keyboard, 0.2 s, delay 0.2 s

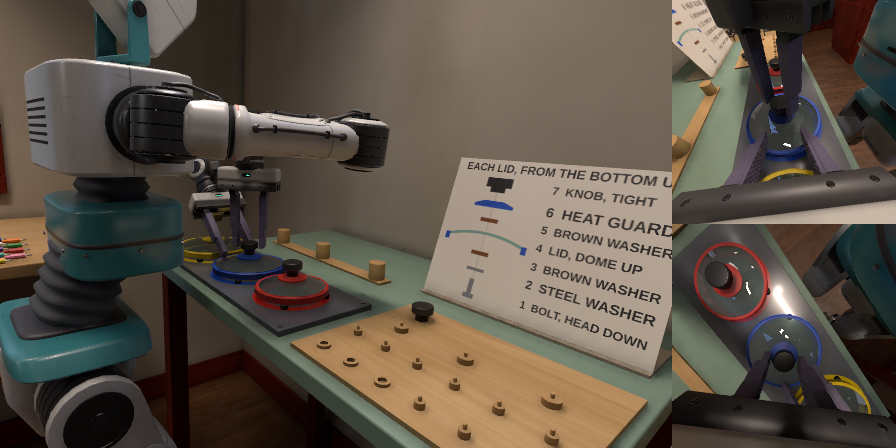R -185 233 929, 0 100 0, -100 0 9, 48. L -223 263 976, 49 64 -60, -77 0 -63, 60. Base. Camera 308, 1 19 98, 100 -4 0

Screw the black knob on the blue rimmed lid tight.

R> q17 x14
